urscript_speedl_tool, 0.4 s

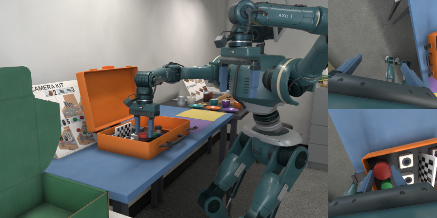R -72 328 1065, -1 100 0, -89 -1 46, 47. L 207 117 797, 0 100 0, -46 0 89, 110. Base. Camera 417, 0 21 98, 100 -1 0

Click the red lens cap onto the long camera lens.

speedl(in_tool([0.001, 0.002, -0.007, 0.00, 0.00, 0.00]), a=5) # right
rq_move(170) # right
speedl(in_tool([0.000, 0.000, 0.000, 0.00, 0.00, 0.00]), a=5) # left
rq_move(0) # left
set_base([0.000, 0.000, 0.000])
